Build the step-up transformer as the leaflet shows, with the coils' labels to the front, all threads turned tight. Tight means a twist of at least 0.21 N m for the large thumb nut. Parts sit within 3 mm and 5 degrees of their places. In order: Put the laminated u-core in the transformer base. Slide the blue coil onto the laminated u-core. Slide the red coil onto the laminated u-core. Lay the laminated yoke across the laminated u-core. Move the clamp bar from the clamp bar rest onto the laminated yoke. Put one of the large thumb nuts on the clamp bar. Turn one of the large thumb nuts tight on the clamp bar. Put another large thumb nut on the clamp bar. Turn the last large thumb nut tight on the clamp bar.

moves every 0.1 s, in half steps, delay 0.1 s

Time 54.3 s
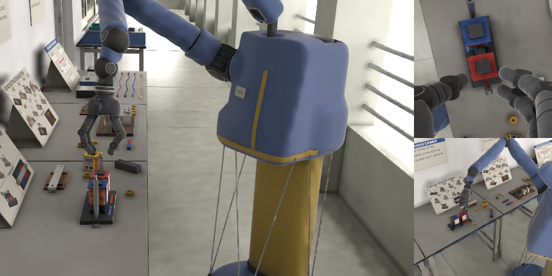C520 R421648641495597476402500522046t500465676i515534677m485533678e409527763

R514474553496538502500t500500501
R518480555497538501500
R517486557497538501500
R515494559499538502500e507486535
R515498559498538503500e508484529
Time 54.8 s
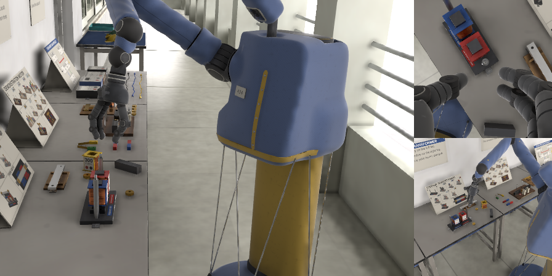C520 R424643656485596476416501555046t500465677i515533678m485534678e409523775

R517502560498538503500e506488525
R517506557498538503500e506490520
R515512559498538503500e508492514
R515516559501538503500
R517516557501538503500
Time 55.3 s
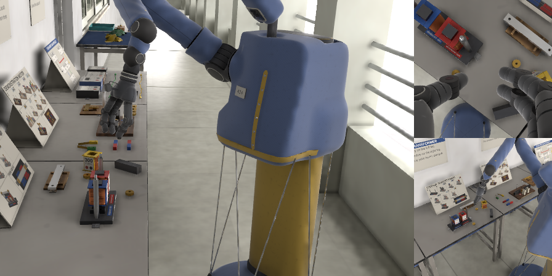C520 R427645672474595480441501581046t500465677i515533678m485534678e411520780

R516520554500538504500
R516522554500538504500
R514526553500538504500e508490484
R514528551500538504500e509490475
R515532549501538506500e505494468
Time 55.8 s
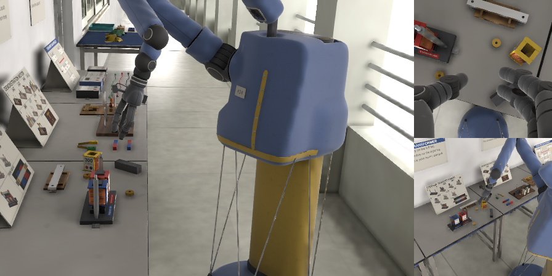C520 R430651687466593490473501596046t500465677i515533678m485534678e413518777

R513536548501538506500e503500464
R512540545501538506500e502504459
R514542542502538504500e499506455
R512544538502538504500e498512450
R511548535501538506500e496516446
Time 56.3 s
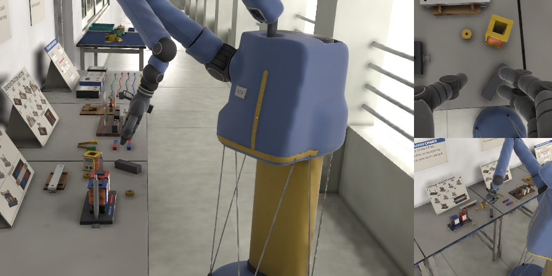C520 R432662699461592503508500600046t500465677i515533678m485534678e413519765

R509552531501538506500e493522442
R509556527502538504500e491530438
R507556519502538504500e490534440
R506556513502536504500
R505544508502528504500
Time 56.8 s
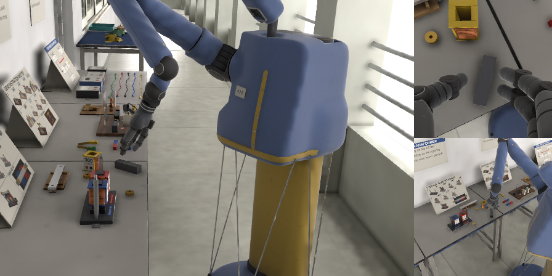C520 R433677706461590518542500591046t500465677i515533678m485534678e412528748

R504532505501520503500
R503518502
R502506501500504500500
hold
R503500499
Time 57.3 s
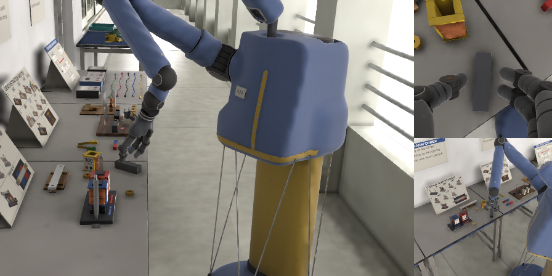C520 R433681707462590522551500586046t500465677i515533678m485534678e411531744

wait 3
R503500499
hold
hold
R501518498
R499534497
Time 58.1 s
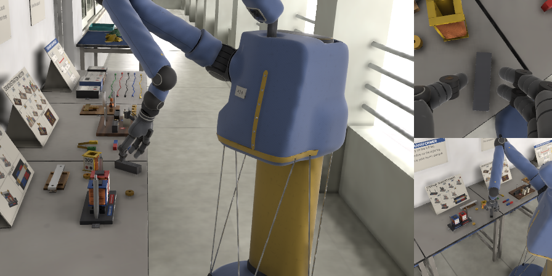C520 R433682706462590522550500586046t500465677i515533678m485534678e410533743

R499542497500498500500e492528479
R501540498t500504500i500497501m500496500e495526478
R504530500t500512500i500489501m500488500e493524484
R504522500t500512500i500489500m500488500e493520493
Rt500512500i500487500m500488500e496510500
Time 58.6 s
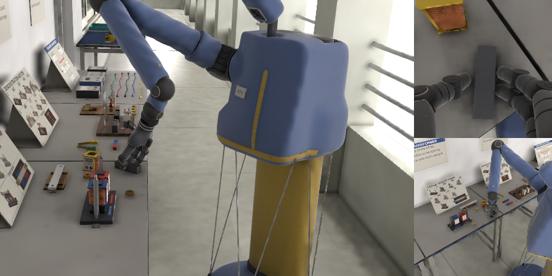C520 R433691706462590522550499587029t500475677i515526679m485526678e408539738

Rt500501499i500498499m500498500
R501506498499500502500t500511495i500491496m500491497
Rt500522489i500483492m500483493
Rt500526487i500478491m500479492
Ri500479492
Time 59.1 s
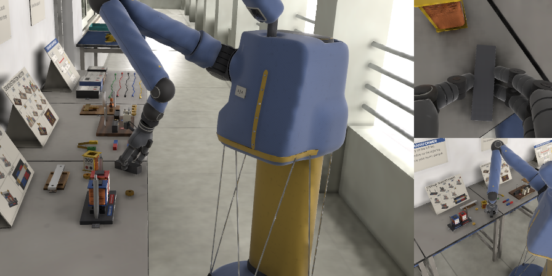C520 R433691706462590522549499587024t500478675i515524678m485524677e408539737

Rt500526488i500477492m500478493
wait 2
R501486498
R502470497499498502500
R507458493499488502500
R512448484499476502500
R516446474500468500500
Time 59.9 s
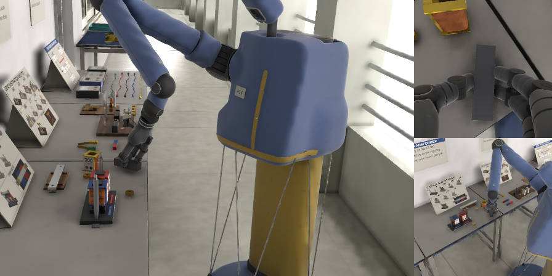C520 R433685705461590520544500590024t500478675i515524678m485524678e410533741

R515446467500464500500
R515450460500462500500e521460520
R513452456500460500500e521466520
R513456452500460500500e514470523
R512458451500460500500e509476527
